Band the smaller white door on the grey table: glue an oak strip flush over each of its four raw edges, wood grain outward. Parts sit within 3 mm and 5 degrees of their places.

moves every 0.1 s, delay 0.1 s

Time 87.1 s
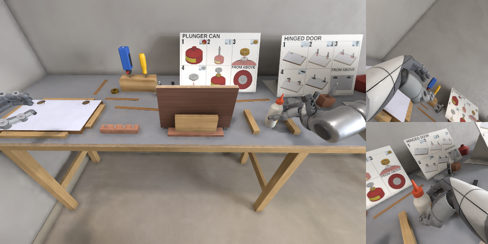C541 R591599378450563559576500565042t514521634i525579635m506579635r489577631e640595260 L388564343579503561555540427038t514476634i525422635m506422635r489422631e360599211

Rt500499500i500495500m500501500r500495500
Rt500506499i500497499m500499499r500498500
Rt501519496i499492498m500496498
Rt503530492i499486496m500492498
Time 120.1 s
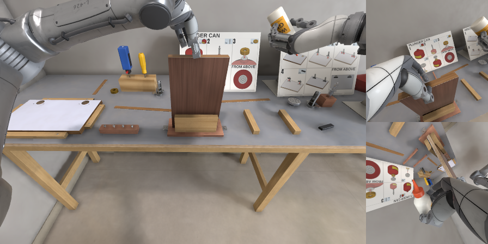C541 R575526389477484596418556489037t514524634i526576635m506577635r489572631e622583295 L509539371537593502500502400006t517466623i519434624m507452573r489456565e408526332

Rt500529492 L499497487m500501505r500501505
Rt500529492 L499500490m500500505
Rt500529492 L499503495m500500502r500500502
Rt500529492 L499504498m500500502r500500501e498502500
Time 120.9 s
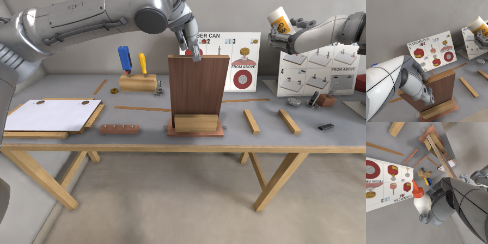C541 R575526389477484596418556489037t514524634i526576635m506577635r489572631e622583295 L509539367537593502500503400010t517469622i518431623m507453580r489457571e407525331

Rt500529492
Rt500529492 L499499499t500502500i499497501
Rt500529491 L498490499t499506500i498492501
Rt500529491 L496480499t499506500i498490500
Rt500529491 L493477498t499505500i499495499
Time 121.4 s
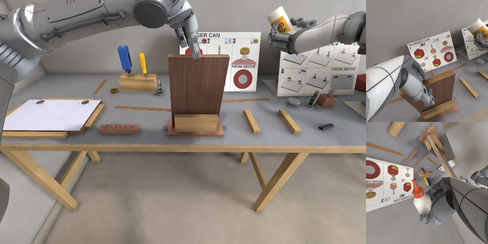C541 R576526389477484596418556489037t514524634i526576635m506577635r489572631e622583295 L509536367537593502500502400016t516472622i517426624m507453580r489457571e407524331

Rt500529491 L492481498
Rt500529491 L495489499i500502500
Rt500529491
Rt500529492
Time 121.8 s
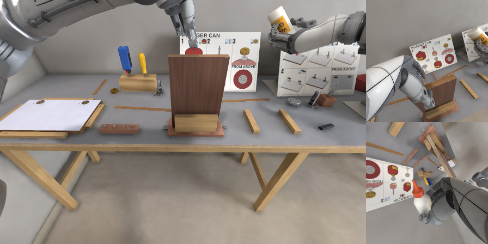C541 R576526389477484596418556489037t514524634i526576635m506577635r489572631e622583295 L507530367537593502500502400021t515475622i517422623m507453580r489457571e406521330

Rt500529492
Rt500529491
Rt501529491 Lt499503504i500495505m499500506r500500502
Rt501529491 Lt497513510i502483511m498495525r500501517
Rt501529491 Lt495526512i505471512m498470547r498485545
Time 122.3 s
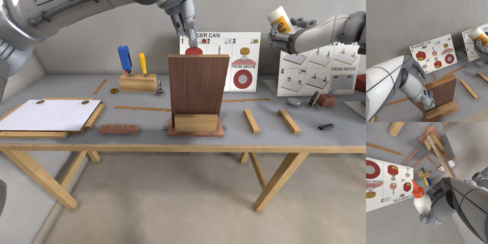C541 R575526389477484596418556489037t514524634i526576635m506577635r489572631e622583295 L507530367537593502500502400022t515476623i517422625m507453581r489457572e406520330

Rt501529491i497483495 Lt495529507i506473506m500446548r498453557
Rt501529491 Li503487501m503439530r498437543
Rt501529491 Li503494498m501466510r501449516
Rt501529491 Lt499505499m501482500r502474501
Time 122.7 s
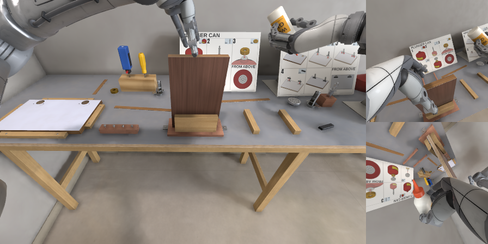C541 R576526389477484596418556489037t514524634i525576635m506577635r489572631e622583295 L507530367537593502500502400090t509505634i522392636m506406635r487418631e406521330

Rt501529491 Li502496499r501487498
Rt501529491 L496501499500500498500t500497500i501498499m499501499r500499499
Rt501529492 L488508503500500494500t501492501i501501500m499508500r500506499
Rt501529492 L477517507500500491500t502489501i500506500m500511500r500511499
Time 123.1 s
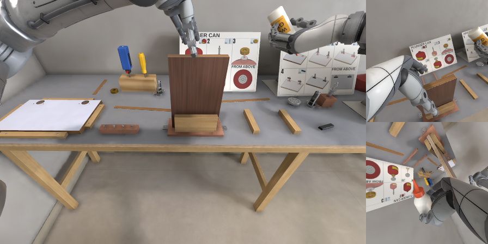C541 R575526389477484596418556489037t514524634i525576635m506577635r489572631e622583295 L507530367538592502500502400103t509509633i524390636m507389635r488390632e405521330

Rt501529491 L469525508499500487500t502489500i500506499m500511500r500510500
Rt501529491 L467532509499500484500t502490500m500511500r500510500
Rt501529491 L470538506499500483500t502491500i500505499m500511500r500511500
Rt501529492m500489497 L476543503499501484500t502491500i500507500m500511500r500511500e461544475
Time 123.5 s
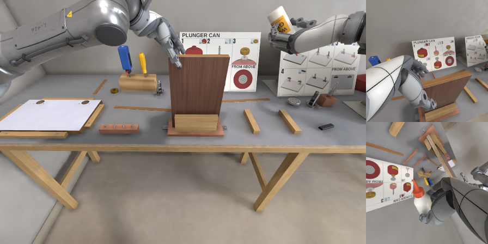C541 R576526389477484596418557489037t514524634i525576635m506577635r489572631e622583295 L495543372557582501500502400076t511494634i524399636m506405635r488405631e389536324

Rt501529492 L482546500499501485500t502490500i500510500m500511500r500511500
Rt500529491 L488547498499500486500t502490500i500511500m500511500r500511500
Rt500529491 L499542498500500488500t502490500i500511500m500505500r500505500
Rt500529491 L510536498502501490500t501491500i500510500m500505500r500505500
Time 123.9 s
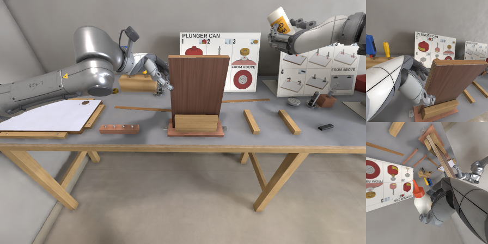C541 R576526389477484596418557489037t514524634i525576635m506577635r489572631e622583295 L489563372573568500500501400051t513482634i524411636m506419636r488419631e374555313

Rt500529491 L516527498503501492500t500498500i500511500m500504500r500503500
Rt500529491 L517517499502501494500t500498500i500505500
Rt500529491 L511508499t500501500i500501500m500501500
Rt500529491 Lt500493499i500502499m500502499r500501500
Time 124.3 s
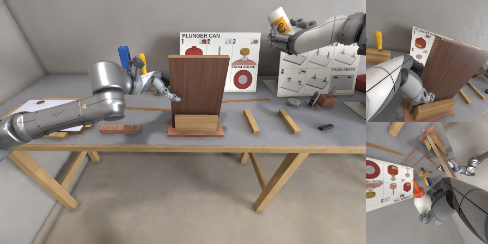C541 R576527389477484596418557489037t514524634i525576635m506577635r489572631e622583295 L495573372580560501498504400039t514477634i524422636m506423635r488422631e376572312

Rt500529491 Lt500499500i500502500m500500499
Rt500529491 Lt500498500i500503500m500501500
Rt500529491 Li501500500r500501500
Rt500529491 Lt501496500i500503500m500504501r500505500
Rt500529491 Li500505500m500505500
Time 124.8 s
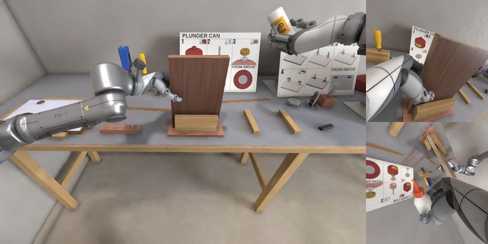C541 R576527389477484596418557489037t514524634i525576635m506577635r489572631e622583295 L495573372580560501498504400035t514475634i525423635m506424635r489423631e376573312

Rt500529491 Lt501496500m500505500r500505500
Rt500529491 Lt501496500i500505500m500506500r500505500
Rt500529491 Li500505500m500505500r500505500
Rt500529491 Lt501497500i500505500m500505500r500505500
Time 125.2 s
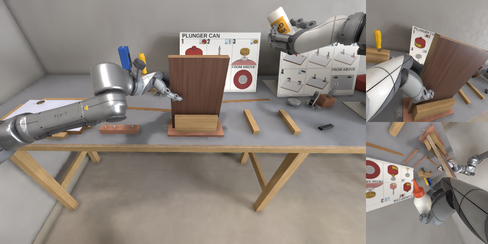C541 R576527389477484596418557489037t514524634i525576635m506577635r489572631e622583295 L495573372580560501498504400025t515470634i525429635m506430635r489429631e376573312

Rt500529491 Lt501497500i500505500m500505500r500505500
Rt500529491 Lt501497500i500505500m500505500r500505500
Rt500529491 Lt501496500i500506500m500501500r500505500
Rt500529491 Lt500499500i500501500m500501500r500506500
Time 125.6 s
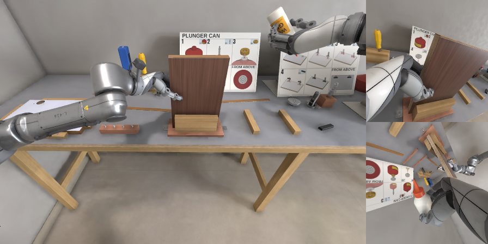C541 R576527389477484596418557489037t514524634i525576635m506577635r489572631e622583295 L495573372580560501498504400017t516468634i525434636m506435636r489435631e376573312

Rt500529491 Lt501488497i499506498m500504498r500502499
Rt500529491 Lt502477492i498512495m500508496r500504498
Rt500529491 Lt503471489i498516494m500509496r500506498
Rt500529491 L500496499t503473489i498515494r500505498
Rt500529491 L501485500500500505500t503472489i498516494m499510496
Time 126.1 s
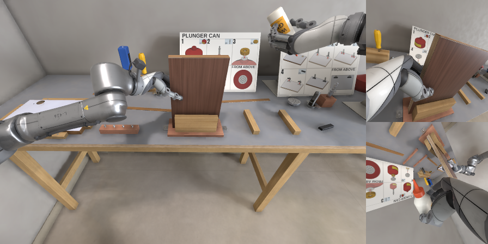C541 R576527389477484596418556489037t514524634i525576635m506577635r489572631e622583295 L495573372580560501498504400014t516466634i525436636m507436635r488437632e376573312

Rt500529491 L502471500501499510500t503472489r500505498
Rt500529491 L503459500501499514500t503472489e513448520
Rt500529491 L504455500500500517500t503472489r500503499
Rt500529491 L509463500500500518500t503471489m500508497
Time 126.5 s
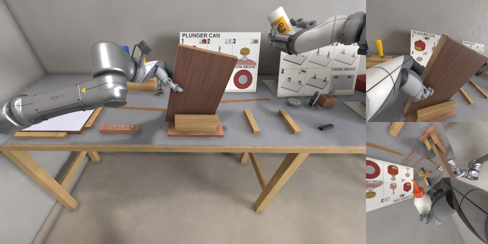C541 R576526388477484596418557489037t514524634i525576635m506577635r489572631e622583295 L496563372572570502498504400013t516466634i525436636m506437635r488438631e379559318

Rt500529491 L514476499500500518500t503471489r501503499
Rt500529491 L519487499500500517500t503471489
Rt500529491 L522493499500500517500t503471489
Rt500529491 L523496498501500517500t503471489
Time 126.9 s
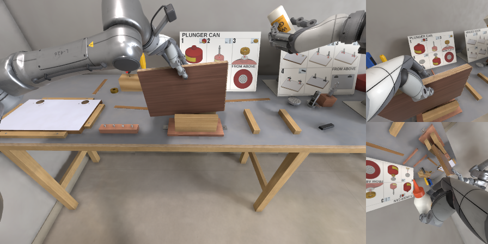C541 R575526389477484596418556489037t514524634i525576635m506577635r489572631e622583295 L501553373550587501497503400013t516466634i525437636m506437635r489437631e392541327

Rt500529491 L522498498501500517500t503471489
Rt500529491 L520501498500500517500t503471489r500504498
Rt500529491 L517502498500500516500t503471489i498515494m500509496
Rt500529491 L512502499501500513500t503471489
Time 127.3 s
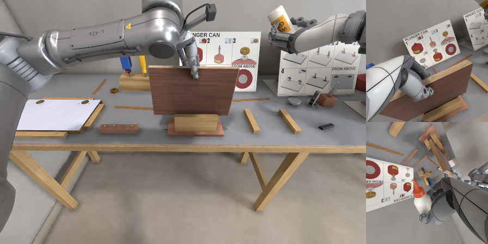C541 R575526388477484596418556490037t514524634i525576635m506577635r489572631e622583295 L510554373526597501497502400013t516466634i525437635m506437636r489437632e410531334

Rt500529491 L508500499501500510500t503471489
Rt500529491 Lt503471489
Rt500529491 L500498498t503471489
Rt500529491 L498498498500500500500t503471489
